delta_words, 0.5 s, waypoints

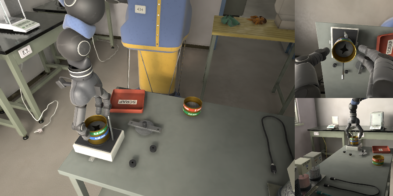R -175 462 447, 0 100 1, 29 -1 96, 85, tips 0 -54 177, 15 53 178, -15 53 178. Base. Camera 580, -1 63 77, 100 1 0

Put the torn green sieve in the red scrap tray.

R left 1 down 10 tipaway 0 close 18t500509500i500491500m500491500 B500500500
